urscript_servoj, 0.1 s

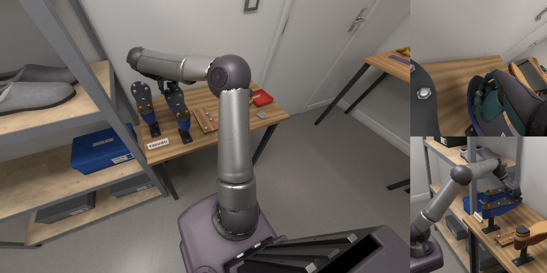R joints 14 40 47 70 -66 80 92, 657 31 168, 0 0 -100, 56 -83 0, 5, tips 18 32 106, 19 62 108, 7 44 66, -10 40 58, -22 40 53. Torso joints 508. Base. Camera 12 124 626, 56 -25 -79, -40 -91 0
servoj([0.2522, 0.6980, 0.8171, 1.2302, -1.1487, 1.3965, 1.6138])
rq_move(241)
set_thumb([0.018, 0.032, 0.106])
set_index([0.019, 0.062, 0.108])
set_middle([0.007, 0.044, 0.066])
set_ring([-0.010, 0.040, 0.058])
set_little([-0.022, 0.040, 0.053])
set_torso([0.508])
set_base([0.000, 0.000, 0.0000])

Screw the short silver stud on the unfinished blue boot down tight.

servoj([0.4242, 0.6403, 0.9261, 1.3755, -1.1425, 1.1190, 1.2973])
rq_move(224)
set_thumb([0.017, 0.028, 0.106])
set_index([0.018, 0.066, 0.108])
set_ring([-0.010, 0.041, 0.058])
set_little([-0.021, 0.040, 0.053])
set_base([0.000, 0.000, 0.0001])
